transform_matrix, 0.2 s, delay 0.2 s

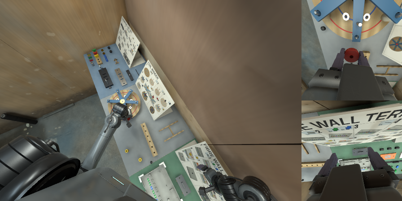R 221 -325 227, 0 0 -100, -50 -87 0, 94. L 294 274 146, 0 0 -100, 73 -68 0, 42. Base. Head 29 68. Camera 210 28 969, 33 18 -93, 48 -88 0
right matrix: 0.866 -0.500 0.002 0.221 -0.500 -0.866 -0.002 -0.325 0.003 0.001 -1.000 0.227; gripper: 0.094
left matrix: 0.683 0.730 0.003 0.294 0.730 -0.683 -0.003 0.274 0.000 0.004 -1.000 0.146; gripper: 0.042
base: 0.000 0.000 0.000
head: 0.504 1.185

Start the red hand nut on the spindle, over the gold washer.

left matrix: 0.483 0.876 0.001 0.346 0.876 -0.483 0.000 0.340 0.001 0.001 -1.000 0.193; gripper: 0.032
head: 0.502 1.185
